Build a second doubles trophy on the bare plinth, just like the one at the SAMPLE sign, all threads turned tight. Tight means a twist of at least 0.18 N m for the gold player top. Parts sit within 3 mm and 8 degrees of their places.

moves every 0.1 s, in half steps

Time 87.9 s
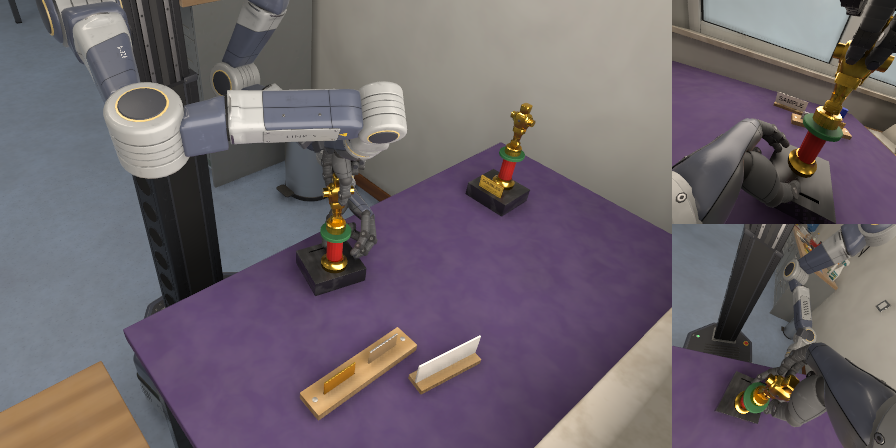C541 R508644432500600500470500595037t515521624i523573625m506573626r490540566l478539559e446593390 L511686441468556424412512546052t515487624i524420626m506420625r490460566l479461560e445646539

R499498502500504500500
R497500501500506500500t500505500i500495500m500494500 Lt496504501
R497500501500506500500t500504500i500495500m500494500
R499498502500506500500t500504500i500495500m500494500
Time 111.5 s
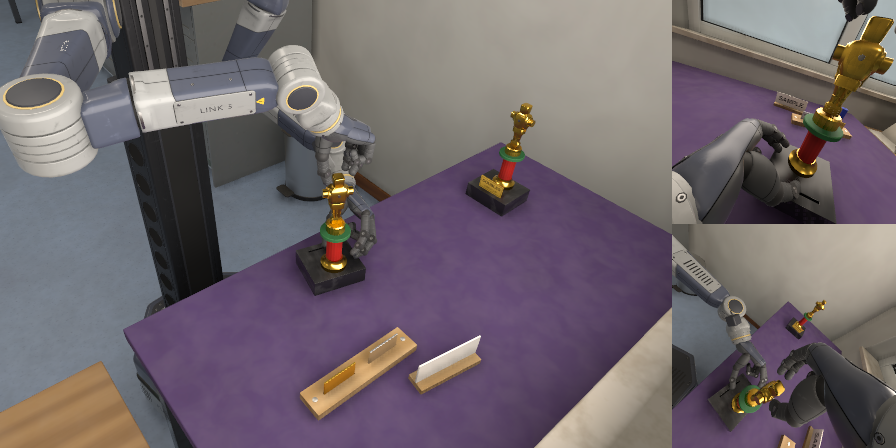C541 R508634432499600500564500577038t515521624i524573626m506573626r490541566l479539560e422585379 L511686441468556424412512546051t515487624i524420626m506420625r490460566l479461560e445647539

R499500502500404500500
R499500504500394500500e585512531 Lt497502500
R501498504500390500500
R501504503500406500500 Lm500499500
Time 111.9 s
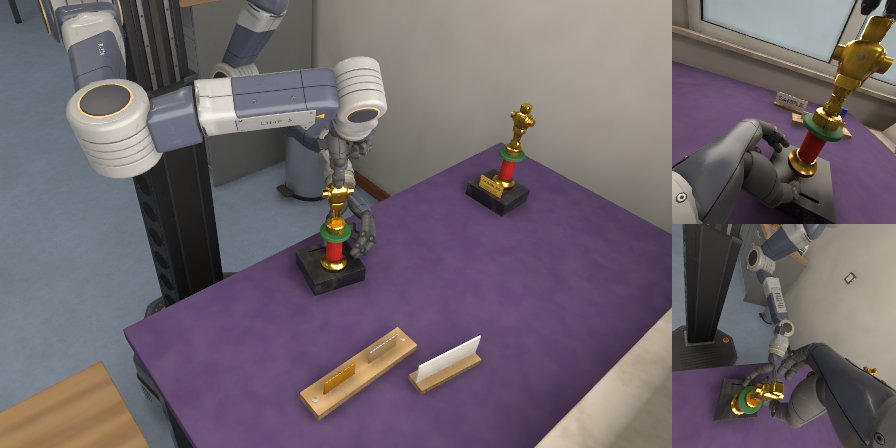C541 R508635433500600501491499600038t515521624i524573626m506573626r490541566l479539560e439589385 L511686441468556424412512546052t515487624i524420626m506420625r490460566l479461560e445647539

R499518502500438500500e556494530
R497530501498468499500
R496538499
R497538501498498499500
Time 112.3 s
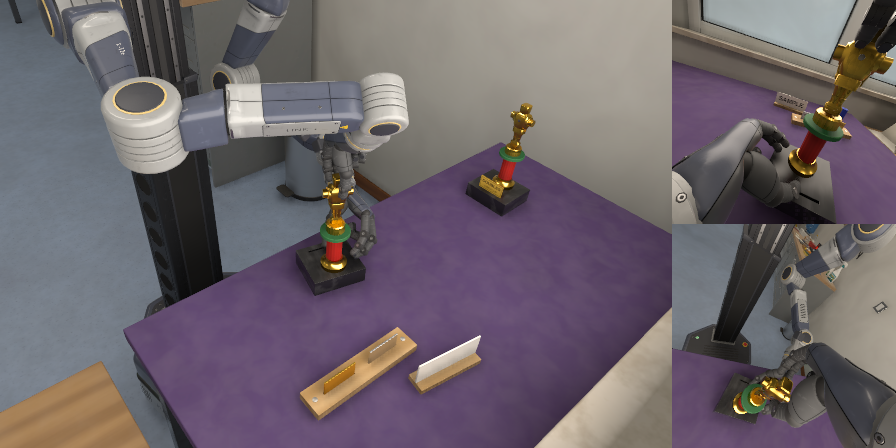C541 R508642432500600500470500595038t515521624i524573626m506573626r490541566l479539560e446591390 L511686441468556424412512546052t515487624i524420626m506419625r490460566l479461560e445647539

R499526502
R499512502 Lt497502501
hold
hold
R498500499
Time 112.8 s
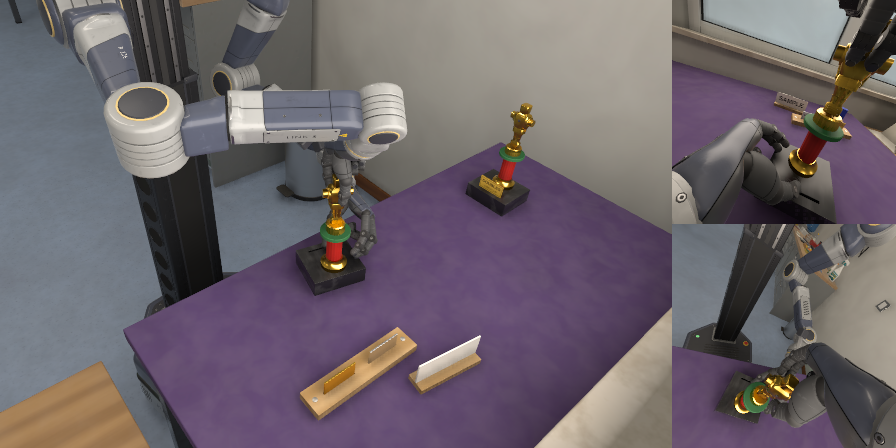C541 R508644433500600500470500595038t515521624i524573626m506573626r490541566l479539560e446593390 L511686441468556424412512546052t515486625i524420626m506419625r490460566l479461560e445647539

hold
Rt500505500i500494499m500494499 Lt497502499
R499500502500502500500
R499498502500506500500i500495500m500494500
R497498501500506500500t500504500i500496500m500496500
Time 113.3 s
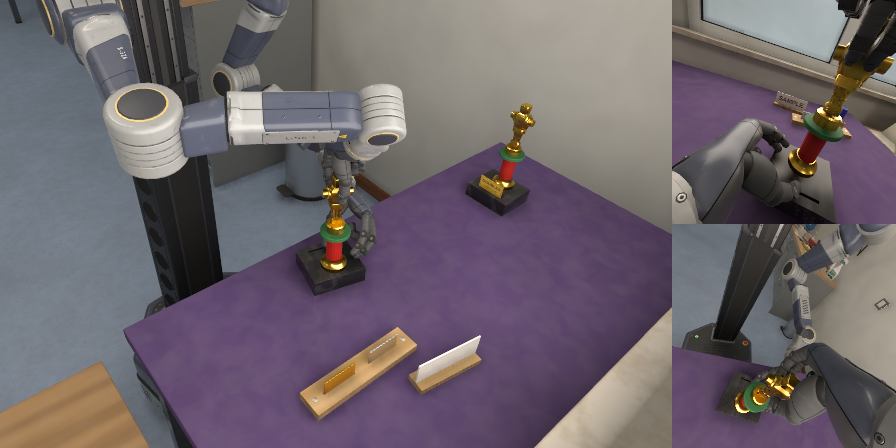C541 R508645432500600500472500596028t515525624i524568625m506567625r490541566l479539560e446593390 L511686441468556424412512546052t515487624i524420626m506419625r490460566l479461560e445647539

R497500501500506500500i500496500m500495500 Lt497502500
R499500502500506500500t500504500i500501500m500500499
R500498500500516500500t500503499i500498499m500498499
R498500499500532500500t501514496i499493498m499493497r500500498l500501498e471502485
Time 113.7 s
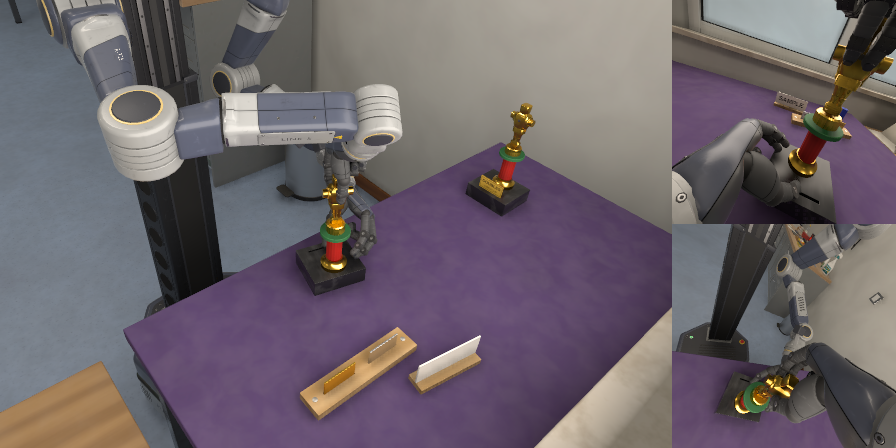C541 R508644432500600500479500598025t515527624i524567625m507567625r490541566l479539560e444594389 L511686441468556424412512546052t515487624i524420626m506419625r490460566l479461560e445647539

R497500501500556500500t502523492i498487496m499487495r500500497l501500497
R497500501498584499500t503526491i498486496m499485494l501500497e425508466
R497498501498598499500r500500497l501501497
R497498501501600498500r499500497l501500497e420496473
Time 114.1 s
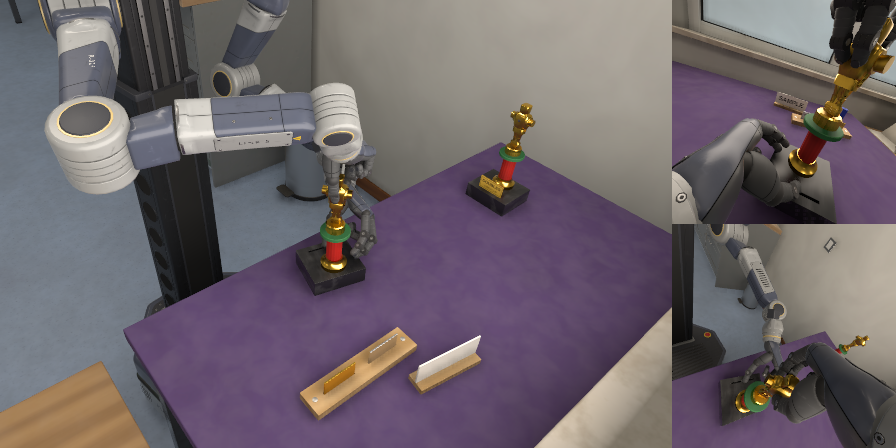C541 R508645432499600499535501594021t514529624i524565625m506565625r491541562l479539556e430595383 L511686441468556424412512546052t515487624i524420626m506419625r490460566l479461560e445647539

R499500502501596498500l500500498
R497498501500584500500r500500497l500500498e459470485
R497498501500574500500
R497500501500572500500t504526490r500501497l500501498e489482495
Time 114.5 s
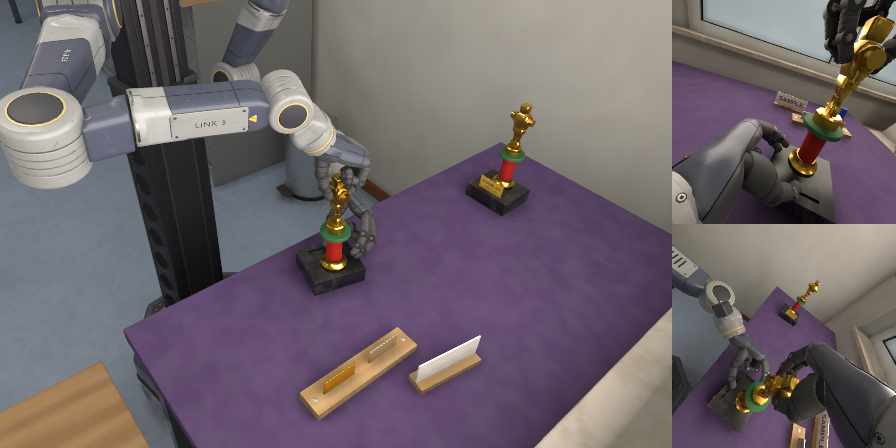C541 R508645432500600500585500553021t514529624i524564625m506565625r490540559l479540553e420589379 L511686441468556424412512546052t515487624i524420626m506419625r490460566l479461560e446646539

R497500501500572500500
R497500501500574500500
R499500502499578502500r500501499l500501499
R499500502499586502500
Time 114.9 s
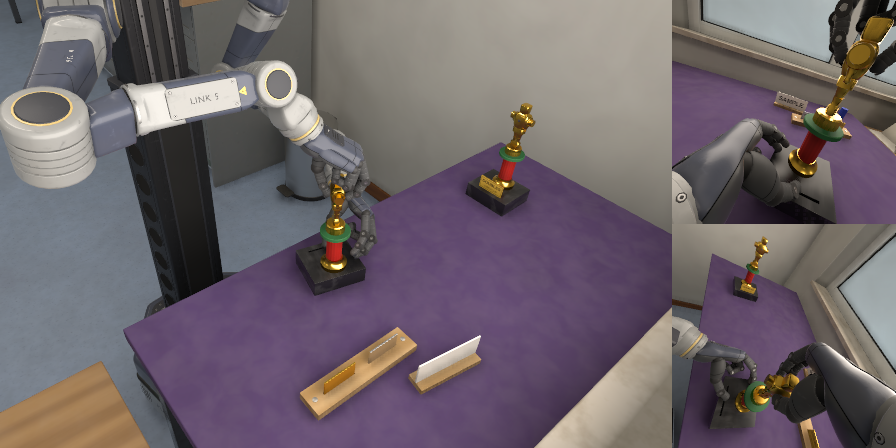C541 R508645432500600501600500499021t515529624i524565625m506565625r490541557l478541552e422591380 L511686441468556424412512546052t515487624i524420626m506419625r490460566l479461560e445647539

R499498502498596499500
R499498502498602499500r499501499l500501499e594528542
R501498503497606501500
R501500503497608503500e606518564
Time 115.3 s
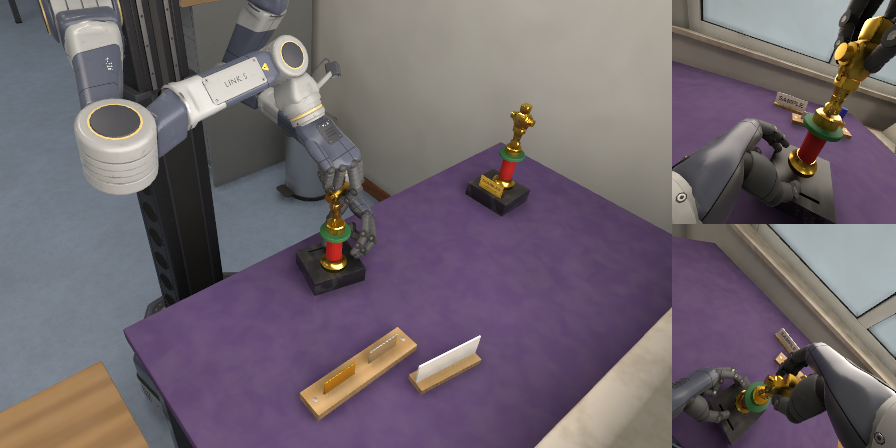C541 R508645432501600501573500431021t514529624i524564625m506565625r490543556l478542551e440598388 L511686441468556424412512546052t515487624i524420626m506419625r490460566l479461560e445647539

R499498502499602502500e594482556
R499498502497576501500e567466540
R499498502497546501500e540474525
R499498502499522502500
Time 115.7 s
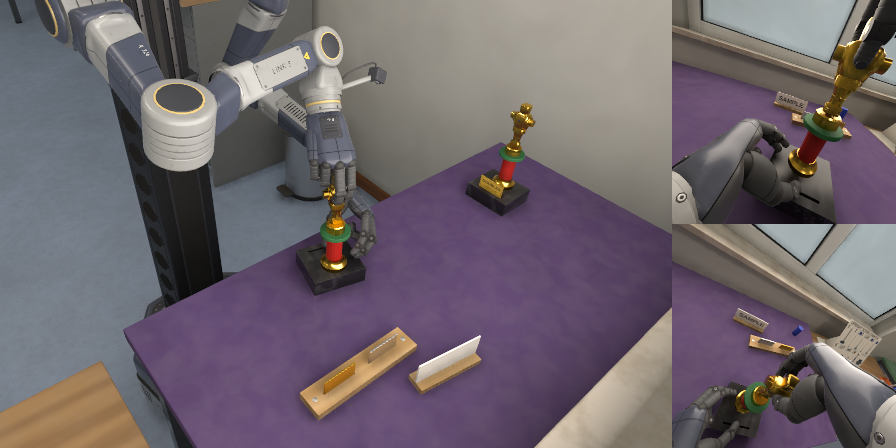C541 R508645432501600500524500403021t514529624i524564625m506565625r489543556l478542551e455594397 L511686441468556424412512546052t515487624i524420626m506419625r490460566l479461560e446646539

hold
R497498501499502502500
hold
hold
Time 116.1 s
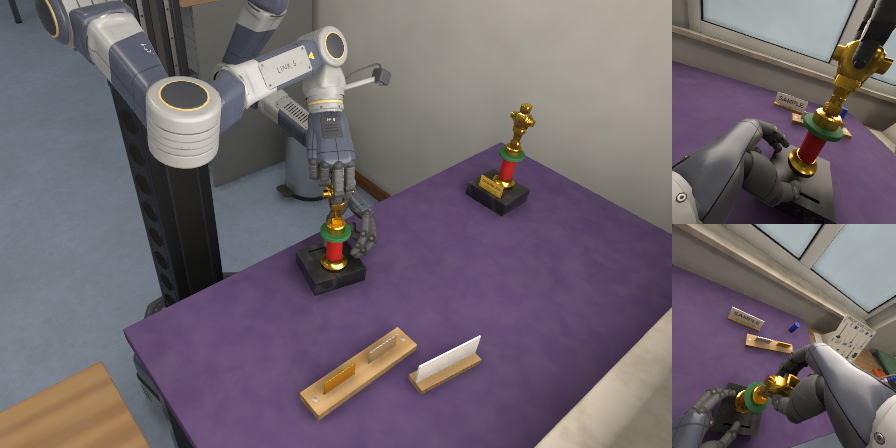C541 R508645432501600500520500402021t514529624i524564625m506565625r489543556l478542551e455594398 L511686441468556424412512546052t515487624i524420626m506419625r490460566l479461560e445646539

R499496502499498502500t503519494i499491497m500490496e503488499
R499494502499494502500t501506499i500497499m500497499e502476494
R499486502500488500500t500499500i500501500m500501500e499468491
R499472502500482500500t500498500i500502500m500502500e492462485
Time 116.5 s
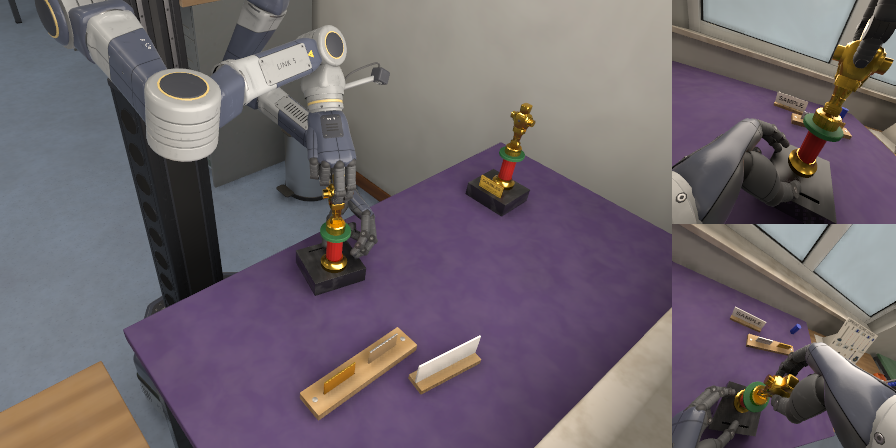C541 R508644432500600500525500403024t515527624i524566625m506566625r489543556l478542551e456589397 L511686441468556424412512546052t515487624i524420626m506419625r490460566l479461560e445647539

R499454502500474500500t500497500i500503500m500503500e486446479
R497448501500462500500t500496500i500504500m500504500e478444476
R496466501500434500500t500494500i500505500m500505500r500498503l500499501e448460459 Lt496503500
R497488501502406501500t500496500r500498506l500499504e419478445
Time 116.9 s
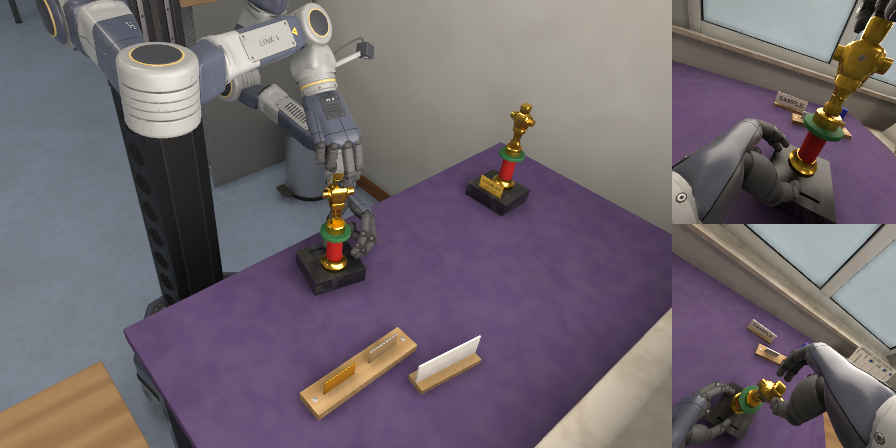C541 R508635433500600500555500417033t514523624i524570625m506570625r490542556l478542551e449579391 L511686441468556424412512546052t516486624i524420626m506419625r490460566l479461560e445647539

R498498499502394501500r500499505l501498504e398486443 Lt496503500
R496500499500392500500m500501500l501498506
R497500501501402498500r500500502e402498463
R497500503503412499500t501500500l501499504
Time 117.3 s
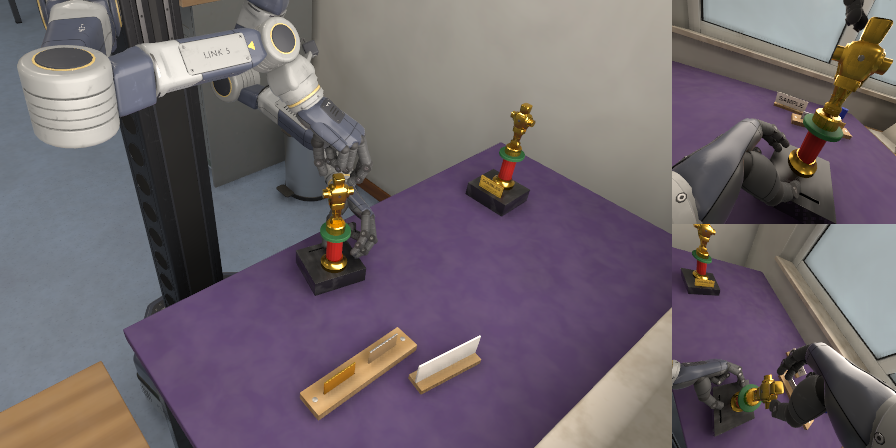C541 R508635432499600499596501472037t514521624i524572625m506573625r490541562l478539557e429576380 L511686441468556424412512546052t515487624i524420626m506419625r490460566l479461560e445646539

R499500502502416501500r500500502
R502498501503422499500r500500502
R502498501503428499500r500500502
R500498500503428499500r500500502
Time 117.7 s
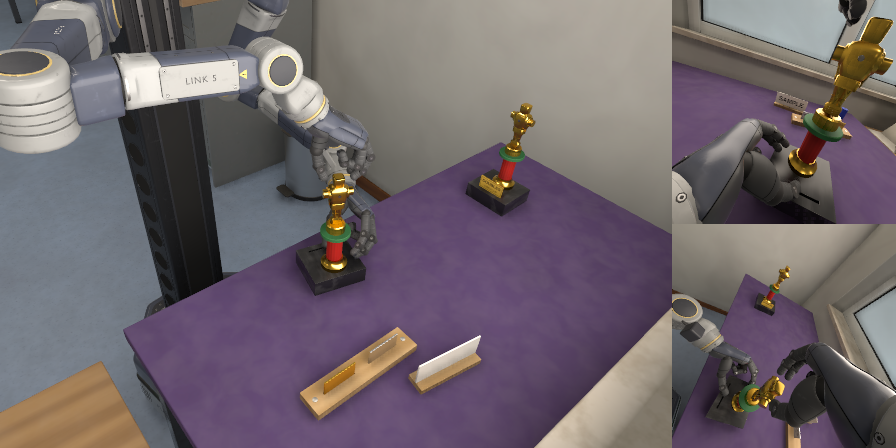C541 R508635432499600500592501539037t515520624i524572625m506573625r490541565l479539559e420578378 L511686441468556424412512546052t515487624i524420626m506419625r490460566l479461560e446646539

R499498502501424498500
R499500502501422498500
R501500503500412500500
R499500502500400500500
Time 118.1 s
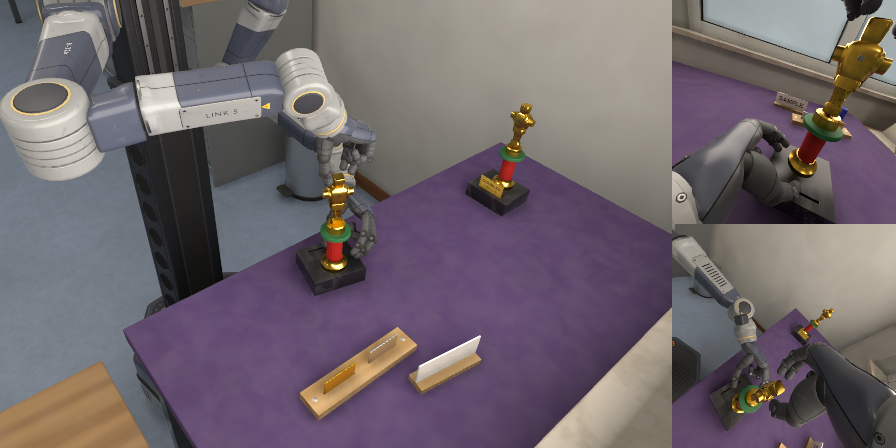C541 R508635432500600500554500584037t515520624i524572625m506573625r490541566l479539560e426588380 L511686441468556424412512546052t515487624i524420626m506419625r490460566l479461560e446646539

R499500504500394500500e587508531 Lt497503500
R499500502500392500500
R499506502498412499500
R499520502498444499500
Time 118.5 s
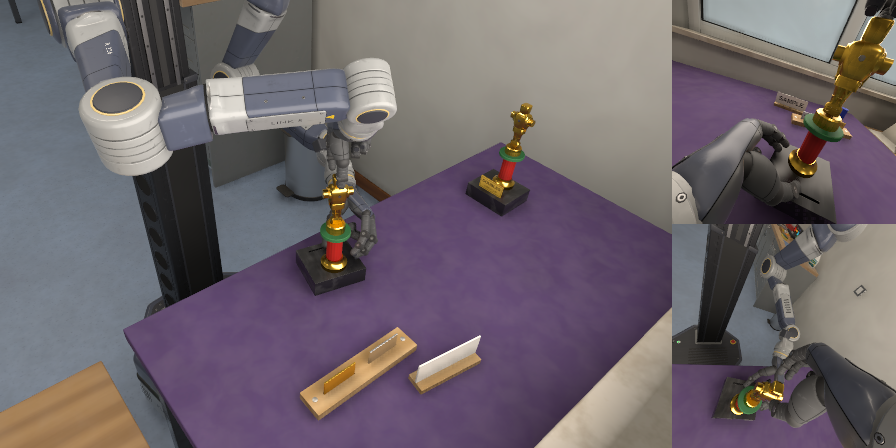C541 R508635432500600501481499598037t515520624i524572625m506573625r490541566l479539560e443589388 L511686441468556424412512546052t515487625i524420626m506419625r490460566l479461560e445647539

R497534501497472501500e526506518
R497540501e510508509 Lt497502499
R497536501
R498524499
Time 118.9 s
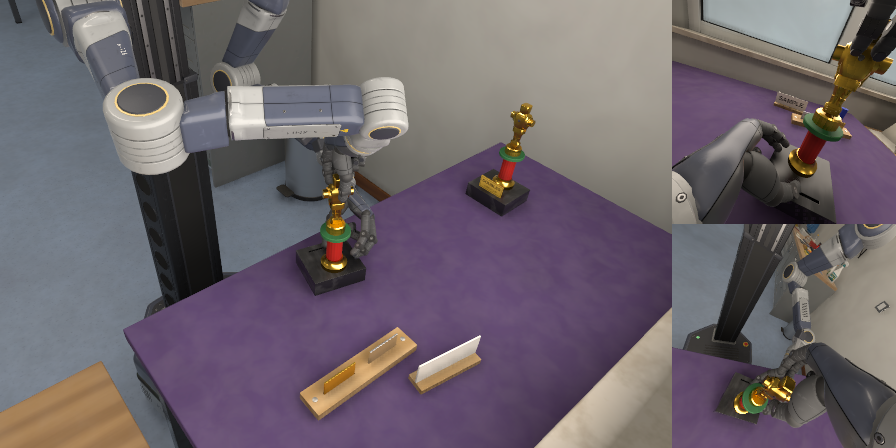C541 R508643433500600500469500595037t515520624i524572625m506573625r490541566l479539560e447592390 L511686441468556424412512546052t515487624i524420626m506419625r490460566l479461560e445646539

R500510500 Lt497503500
R499502502 Lm500501500
hold
R497500501
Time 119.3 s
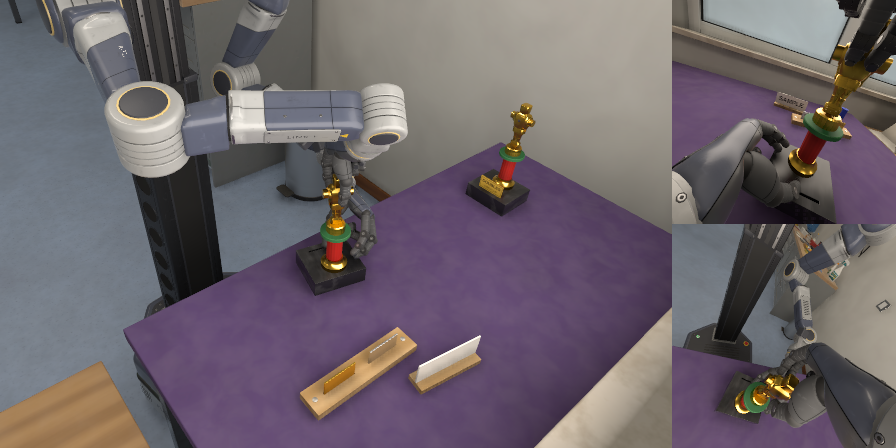C541 R508645433500600500470500595037t515520624i524572625m506573625r490541566l479539560e447592390 L511686441468556424412512546052t515487624i524420626m506420625r490460566l479461560e445646539

Rm500499500
Rt500505500i500496500m500495500 L497502501t497502500
R497498501500504500500 L497504501
R499498502500506500500i500496500m500495500 L497508501
R500500500500506500500t500504500i500496500m500495500 L496510501
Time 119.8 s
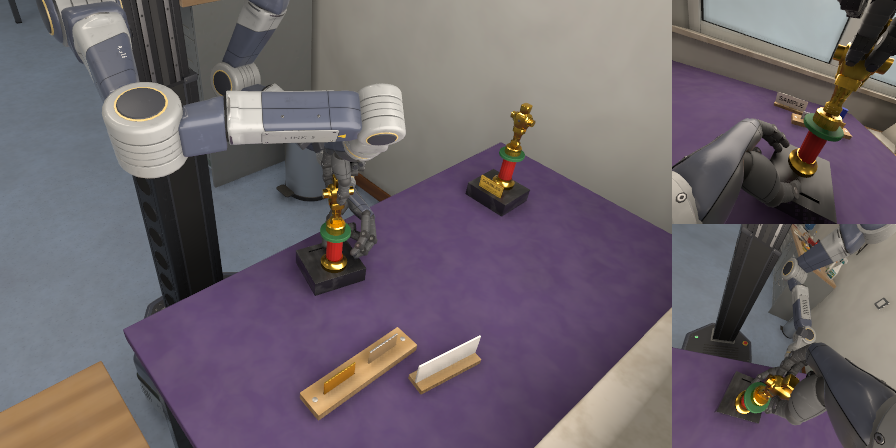C541 R508645433500600500472500596028t515525624i524568625m506568625r490541566l479539560e446593390 L511687441468556424412512546052t516487624i524420626m507420625r490460566l479461560e446646539

R500500500500506500500i500496500m500495500 L496510501m499500500
R500500500500506500500t500504500i500496500m500499500 L496512501
R498500499501518498500t500501500i499500500m500499499 Lm498500500
R498500499501536498500t501512497i499495498m500493497r500500499l500501499e464506480 Lt494503501
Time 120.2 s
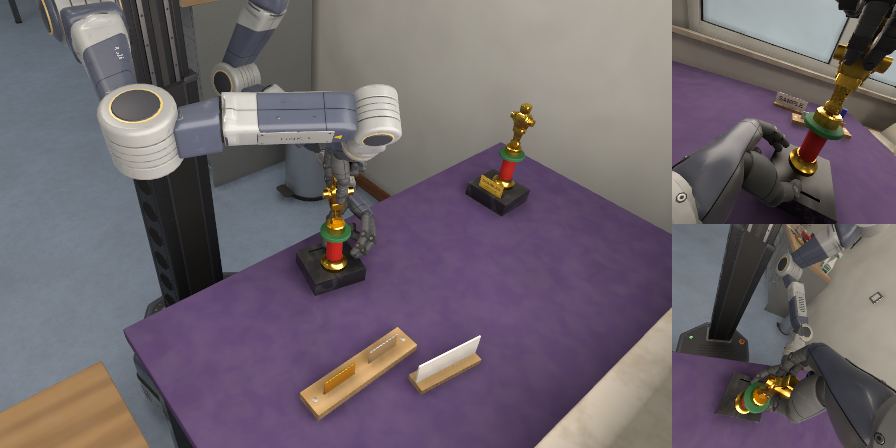C541 R508645433500600500480500598025t515526625i524566626m506566626r490541566l479539560e444594389 L511687442468556424412512546051t517486624i524420626m508419625r490460566l479461560e446646539

R500500500500562500500t502522493i498490497m499488495r500500497l500500497
R500500500499588502500t503527490i498487496m499485494l501500497e423506466 Lm497501500
R498498499500600500500r500500497l501500497
R498498499501600498500t503527490i499487496r500500497l501501497 L494512498
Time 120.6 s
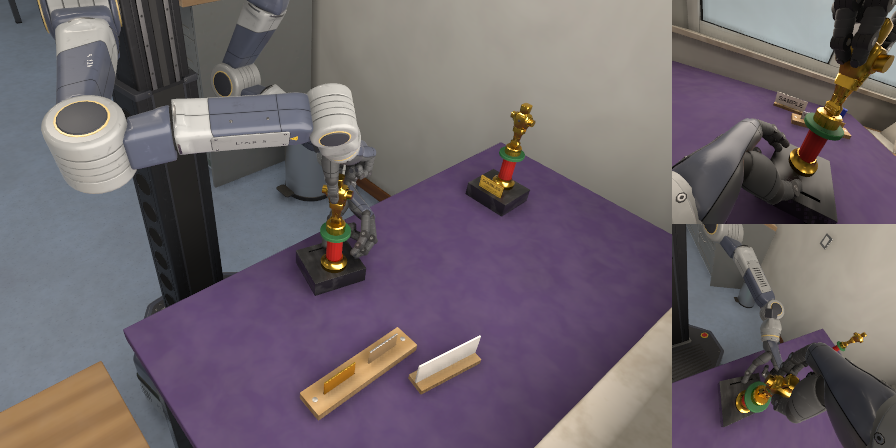C541 R508645433499600500539501592021t515529624i523565625m506565625r490540563l479539556e429595382 L511687442467556424412512547051t517486625i524420626m507419625r490460566l479461560e446647539

R500498500501594498500m499485494e439476479 Lt493503499
R500498500500582500500r500501497l500500498
R497498501500572500500l500500498e480472492 Lt493504499m497501501
R497500501500572500500e490490497
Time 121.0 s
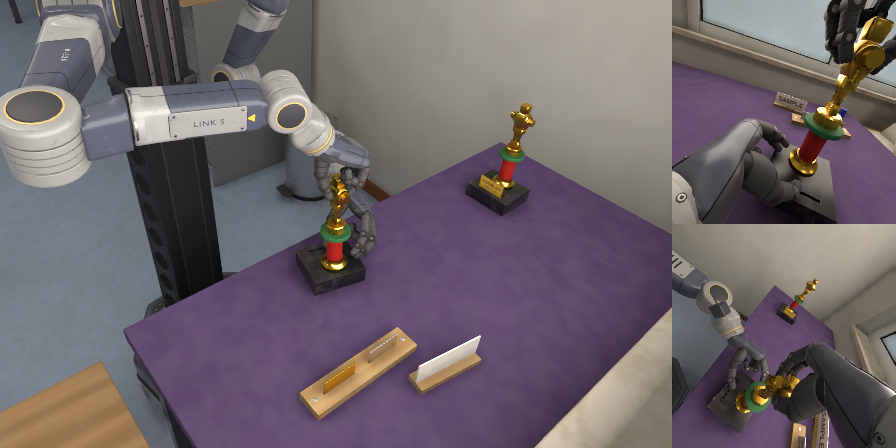C541 R508645433500600500586500551021t515529624i524565625m506565625r490541559l479540553e419589379 L511687441468556424412513546052t517487624i524420626m507419625r490460566l479461560e446647539

R497500501499574502500m500485494r500501497l500501498
R497500501499574502500
R497500501498578499500 Lt493503500
R499498502498588499500
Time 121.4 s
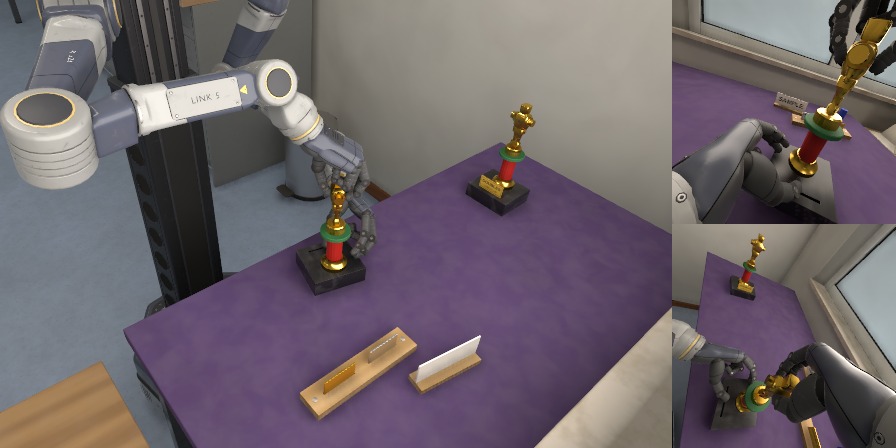C541 R508645433500600500600500496021t515529624i524565625m507565625r490542557l478541551e423592380 L512687441468556423412513546052t516487624i524420626m506420625r490460566l479461560e446647539

R499498502499598502500r500501499l500501499e584526532
R500498500499604502500 Lt492502500
R500498500497606501500e602524555 Lt492503499
R499498502497608501500e602508561
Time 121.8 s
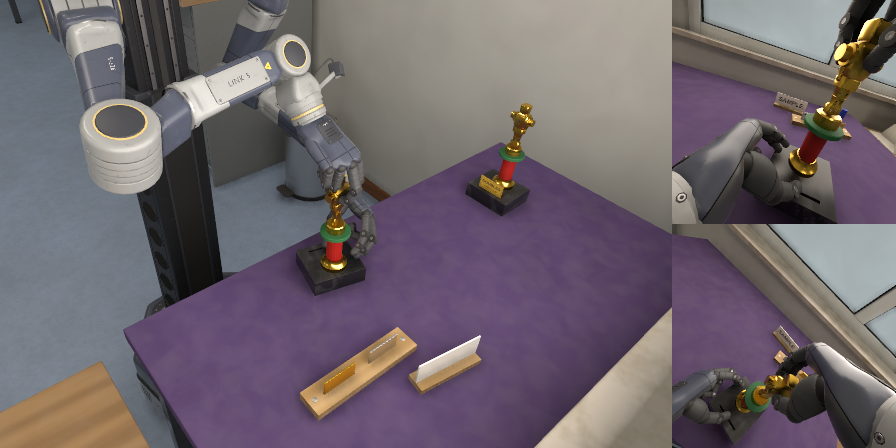C541 R508645432501600501570500428021t515529624i524564625m507565625r490543556l478542551e441598389 L511686441468556423412513546052t516487625i524420626m506420625r490460566l479461560e446647539

R499498502497598501500e592480556 Lt492503499
R497498501497570503500e563468539
R497498501499540504500e537476524 Lm497500501
R497498501499518502500
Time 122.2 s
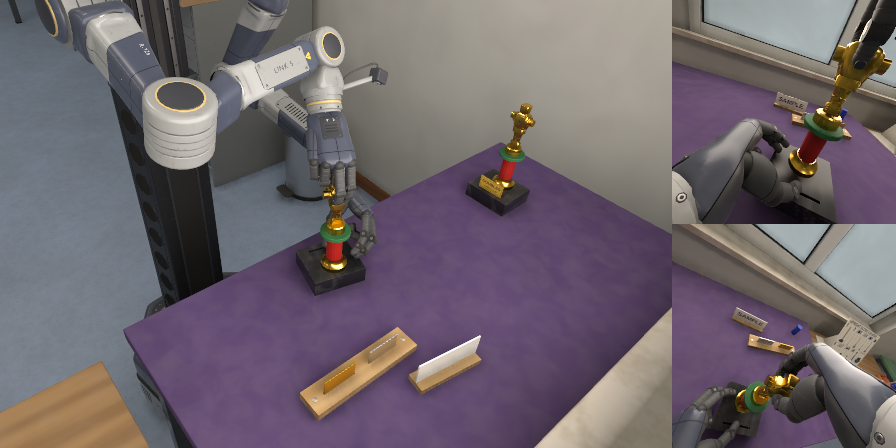C541 R508645432500600500523500403021t514529624i524564625m507565625r490543556l478542551e455593397 L511686441468556423412513546052t516487624i524420626m506420625r490460566l479461560e446646539

Rt505526490 Lm498499501
hold
hold
R499496502500498500500t502516495i498492498m499491497e503486499
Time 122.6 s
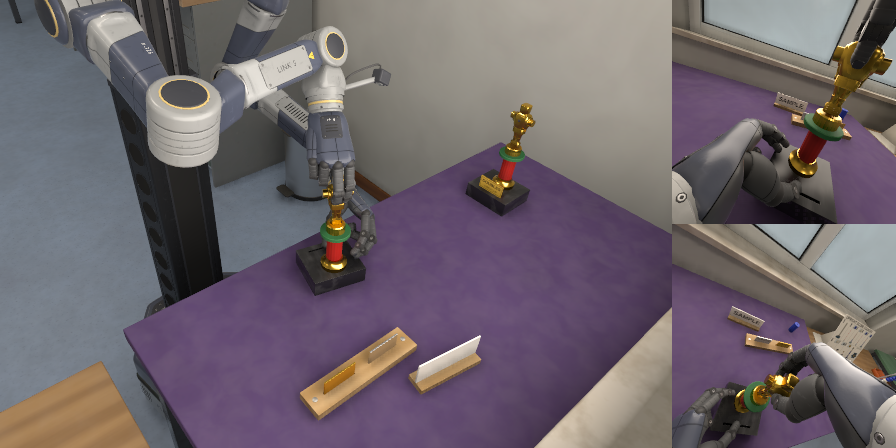C541 R508645432500600500520500402021t516529624i524565625m507565625r490543556l478542551e456593398 L511686441468556423412513546052t516487624i524420626m506420625r490460566l479461560e446647540

R500494500500494500500t500503500i500498500m500498500e500478494
R500486500500488500500t499499500i500501500m500501500e497472491 Lt492502500
R499474502500482500500t500498500i500502500m500502500e492462485
R499456502500474500500t500497499i500503499m500504499e489444482
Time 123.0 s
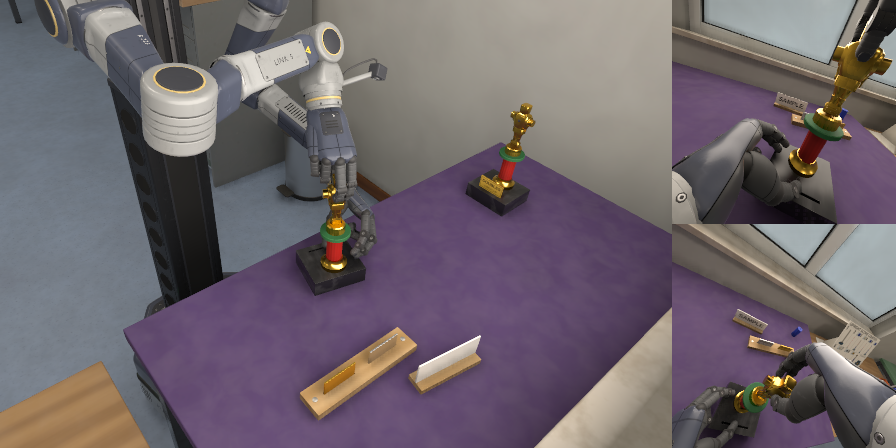C541 R508642433500600500529500404026t515527624i524568626m506567626r490543556l478542551e455587396 L511686441468556423412513546052t516487625i524420626m506420625r490460566l479461560e446646540

R500448500502462501500t500494500i500505500m500506500r500499501l500499501e475446473 Lm498499500
R500464500502434501500i500505500m500505500r500499502l501497503e448462459 Lt491502499
R498488499500406500500i500503500r500498506l500499504e419476445
R497500497500394500500r500499504l500499503e398486443 Lt491503499
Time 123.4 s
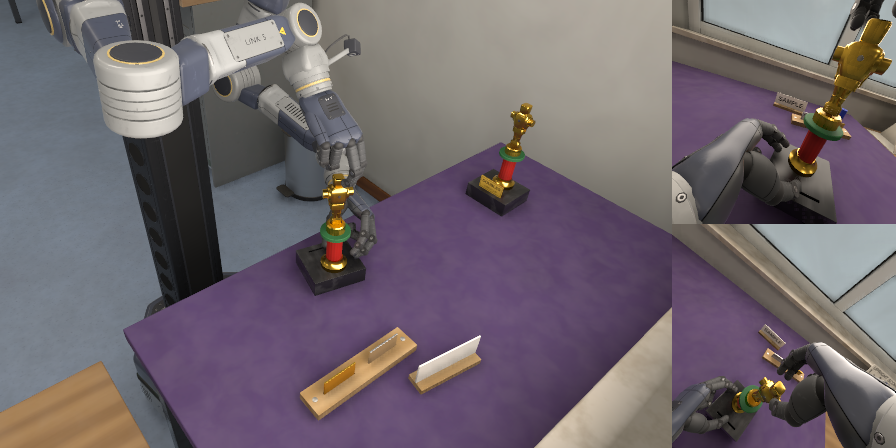C541 R508635433500600500571500429037t515521624i524573625m506573626r490541559l478539553e444578387 L511687441468555423412513546051t516486624i524420626m506419625r490460566l479461560e446647540

R498500499500394500500l501500505
R500500500500402500500r500498503e404496464
R499502502502410501500r500498503l501500504
R500500500502416501500r500499503l500500502 Lm498500501
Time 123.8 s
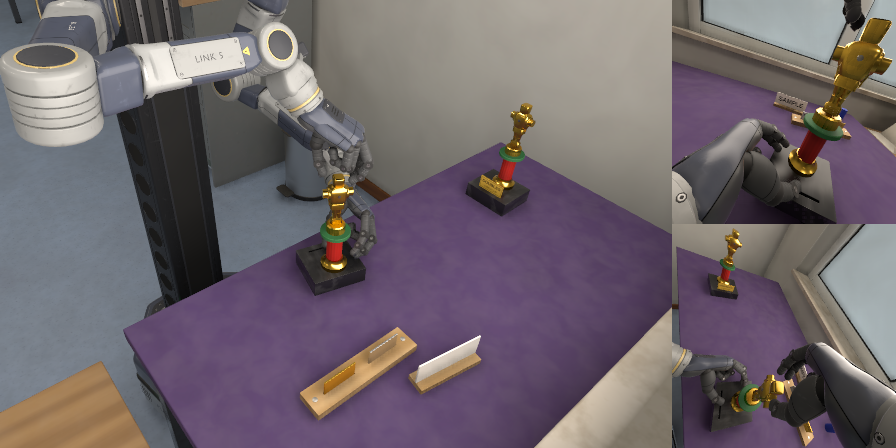C541 R508635433499600499600501496037t515521624i524573625m506573626r490539563l479539558e425576379 L511687441468556423412513546052t516486624i524420626m506419625r490460566l479461560e446646539

R500500500503422499500 Lt491503499
R502500501503428499500r500501501
R503500499503428499500r500501501
R502498501503424499500r500501501
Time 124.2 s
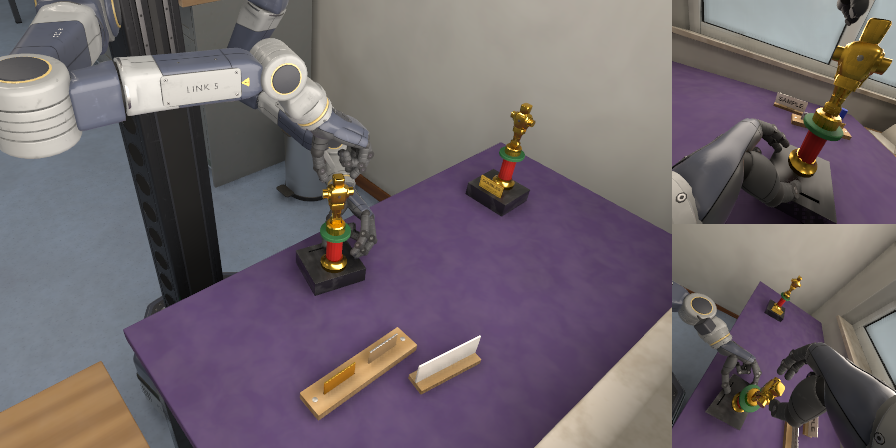C541 R508635432500600500586501551037t515521624i524573625m506573626r490540565l479539559e420581378 L511686441468556423412513546052t516487624i524420626m506419625r490460566l479461560e446646539

R502500501500422500500
R501502503500414500500
R499500502500400500500
R499500502500392500500e587508531
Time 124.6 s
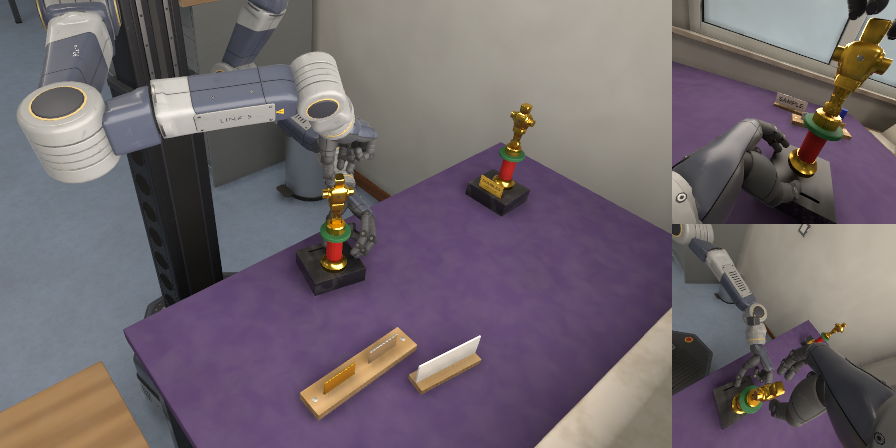C541 R508635432500600500536500593037t515521624i524573625m506573626r490540566l479539559e430590382 L511686441468556423412513546052t516487624i524420626m506420625r490460566l479461560e446646539

R499500502500392500500 Lt491502500
R502506501500412500500
R500520500500444500500e550496528
R498534499497474501500
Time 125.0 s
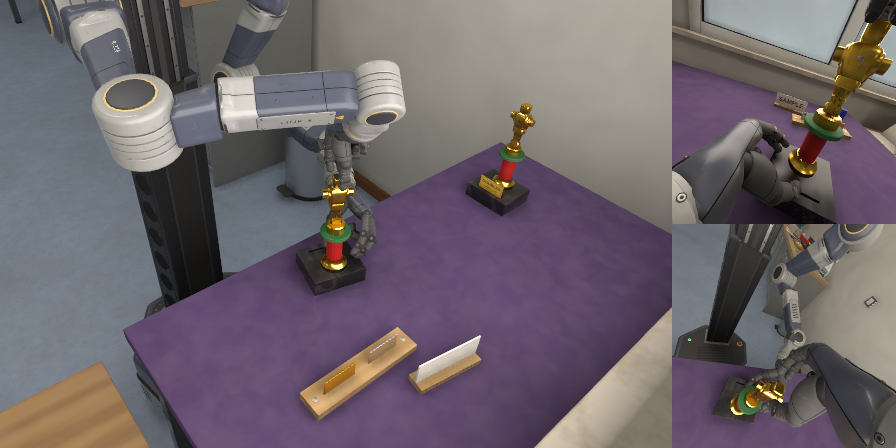C541 R508637433500600501473499596037t515521624i524573625m506573626r490540566l479539559e446589389 L511686441468556423412513546052t516487625i524420626m506420625r490460566l479461560e446647540

R498542499497492501500
R500536500
R501524498
R500512500
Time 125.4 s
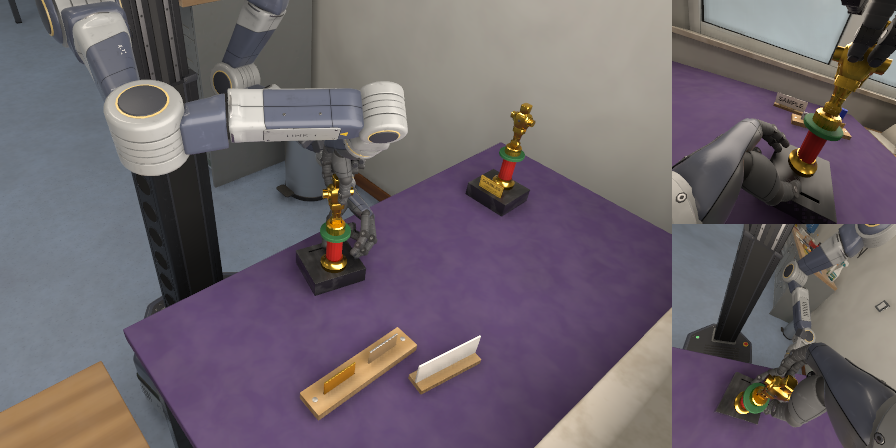C541 R508644433500600500470500595037t515521624i524573625m506573626r490540566l479539559e447592390 L511686441468556423412513546051t516486625i524420626m506419625r490460566l479461560e446647540

hold
hold
Rt500501500m500498500
R500500500500502500500t500505500i500495500m500494500 Lt490503499
R500500500500504500500
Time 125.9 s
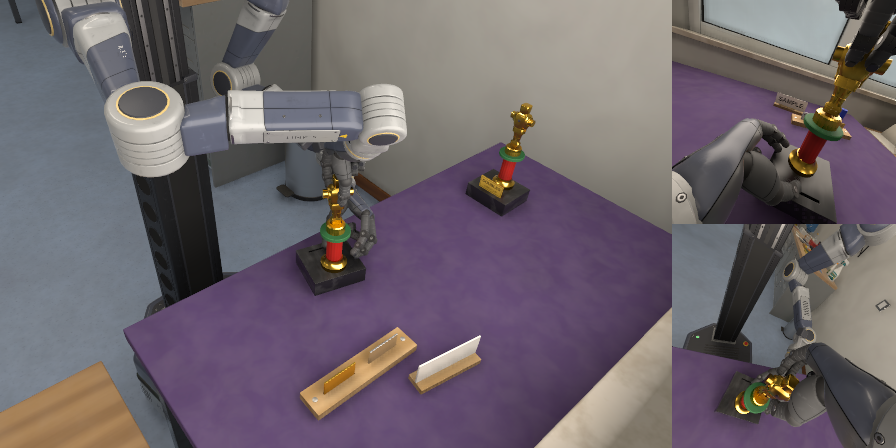C541 R508645433499600500470500595034t515522624i524572625m506571626r490540566l479539559e447593390 L511686441468556423412513546051t516486625i524420626m506419625r490460566l479461560e446647540

R498500499500506500500t500504500i500495500m500494500
R498500499501506498500t500504500i500495500m500494500 Lm499500501
R500500500501506498500t500504500i500495500m500494499
R500500500500510500500t499500500i499500500m500498499
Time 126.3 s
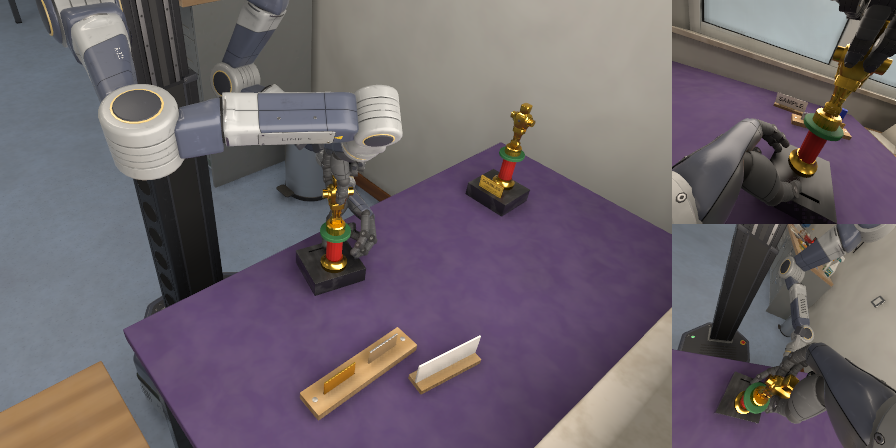C541 R508645433500600501474499597024t515526625i524566626m507565626r490540566l479539559e445593390 L511686441468556423412513546052t516487624i524420626m506420625r490460566l479461560e446647540

R500500500500526500500t500510497i499496498m499494497r500500499l500500499e479500487 Lt490503499
R500500500498546499500t502521493i498491497m499489495r500500497l500500497
R500500500498568499500t503528490i498487496m499485494l501500497 Lm498500501
R500500500500588500500t503526491r500500497e424506468 Lt490503499
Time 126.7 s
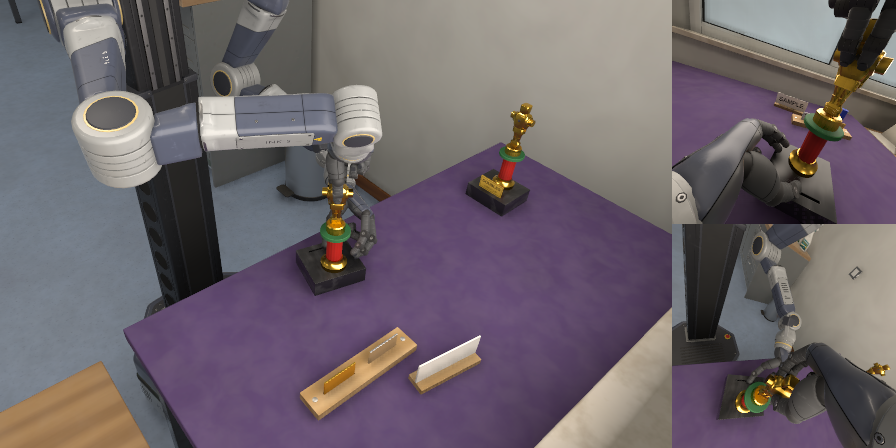C541 R508645433500600499508501600021t515528624i523565625m506565625r490540563l479539557e436595385 L511686441468556423412513546052t516487624i524420626m507420625r490460566l479461560e446647540

R500498500500596500500r500500497l501501498
R500498500500596500500l500500498
R500500500501590498500i499487496r500500497l500500498e443474480
R498500499501582498500t503526490l500500498
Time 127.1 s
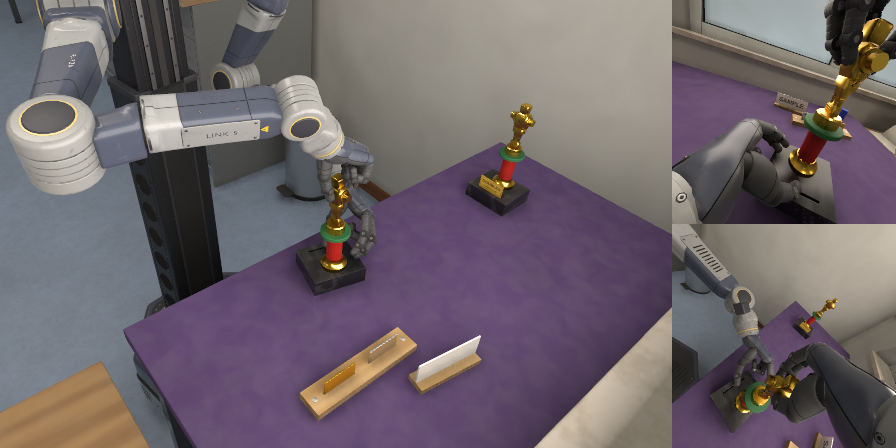C541 R508645433500600500571500570021t515528624i523565625m506564625r491540560l479540554e422592380 L511686441468556423412513546052t516487624i524420626m506420625r490460566l479461560e446647540

R498500499500576500500r500501497l500501498e478478491
R498500499499574502500
R498500499499574502500
R497500501499578502500m499484493r499501499l500501499
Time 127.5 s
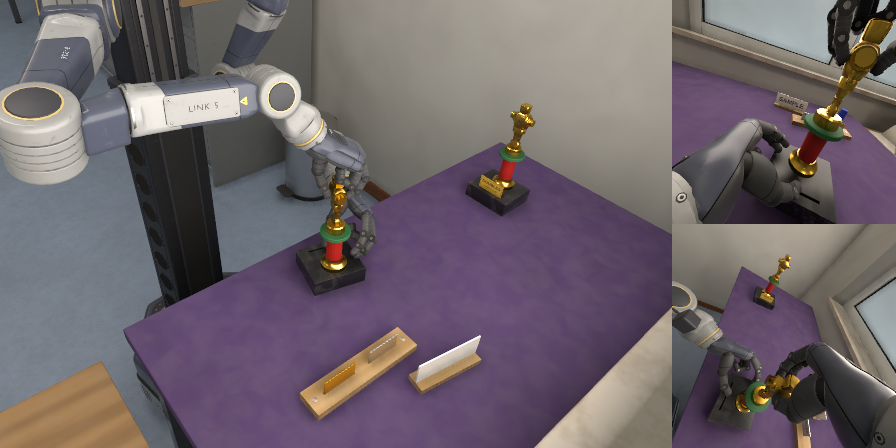C541 R508645433500600500598500521021t515529624i524565625m506565626r491541557l479541552e420589379 L511686441468556423412513546052t516487624i524420626m506420625r490460566l479461560e446647540

R499500502498586499500
R500500500498592499500
R500500500499596502500t505526491r500501499l500501499 Lm498499500
R500500500499600502500e596524547
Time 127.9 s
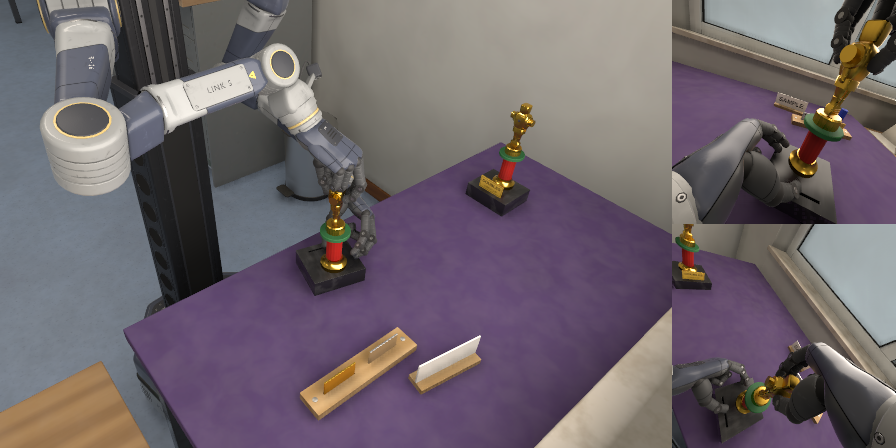C541 R508645433501600501590500456021t513529624i524564625m506565626r490542557l478542551e432596384 L511686441468556423412513546052t516487624i524420626m506420625r490460566l479461560e446647540

R498498499497602501500 Lm498499500
R498500499497600503500t508527491i498490497r500501500e594514561 Lt490502500
R496500501499600504500e590476555
R496498501499588504500t511527490e572456543
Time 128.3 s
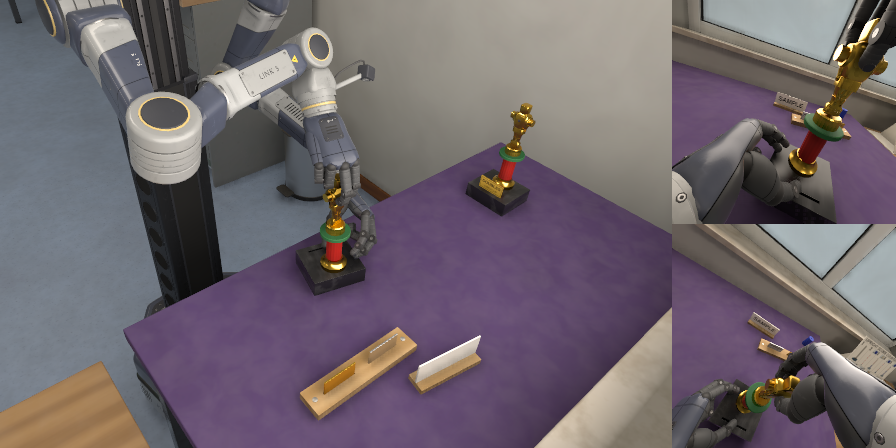C541 R508645433501600501535500406021t510529624i524562625m507567626r490543556l478542551e452596395 L511686441467555423412512546051t516486625i524420626m506419625r490460566l479461560e446647540

R496498501499562504500t512526490m498481492e550464534 Lt490503499
R494498500499536502500t514526491e526480518
R494498500499516502500t516526490
hold
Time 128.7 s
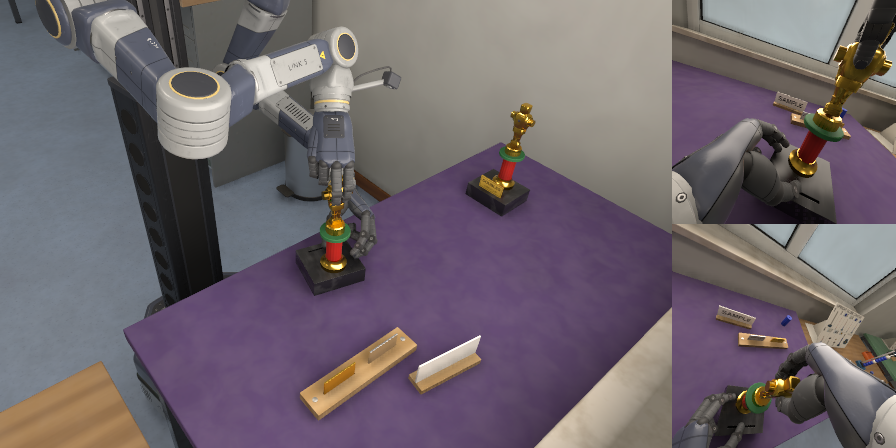C541 R509645432501600500506500400021t508529623i524562625m507567626r490543556l478542551e458591400 L511686441467555424412512546052t516487624i524420626m506419625r490460566l479461560e446647540

Rt517527490m498480491
hold
R497500501500500500500t518527490i498491497
hold
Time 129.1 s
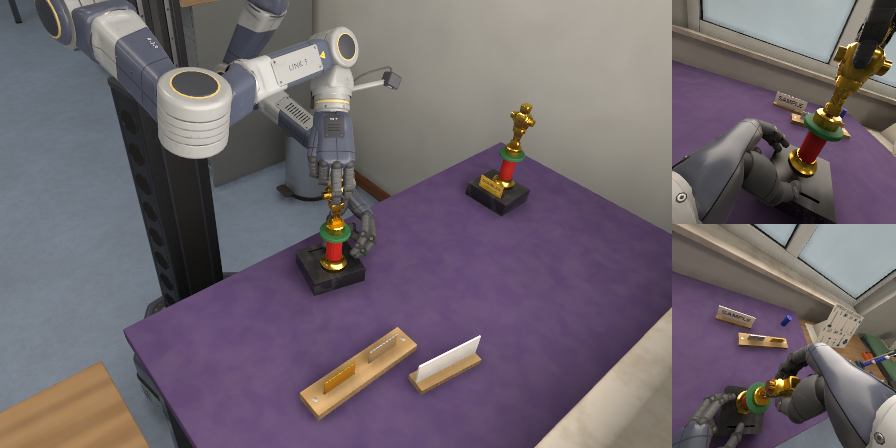C541 R509645432501600499507499400021t509529624i524562625m506567626r490543556l478542551e458591400 L511686441467555424412512546052t516486624i524420626m506419625r490460566l479461560e446647540

Rt519528489 Lt490503499m498500501
hold
R500500500500500500500
hold
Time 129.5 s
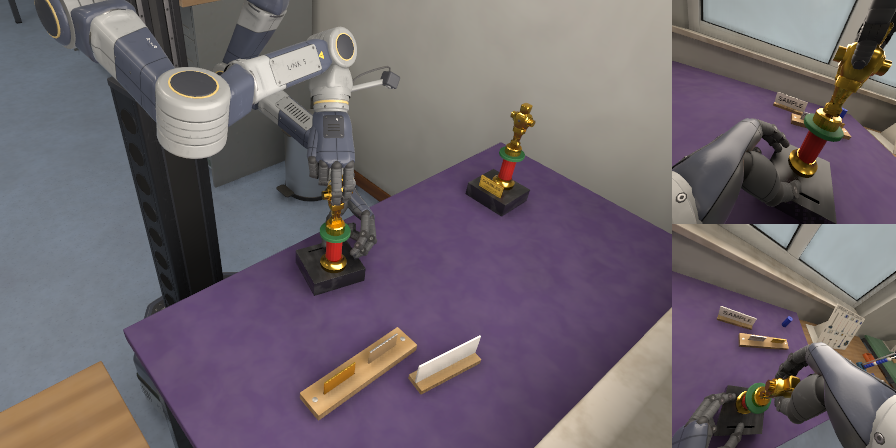C541 R509645432501600499508499400021t510529624i524562625m506567626r490543556l478542551e458591399 L511686441468556423412512546052t516487624i524420626m506420625r490460566l479461560e446647540

hold
hold
Rt513520494i498493498m499486495
Rt504506499i500498500m500496499
Rt500499500i500501500m500501500 Lt490504499
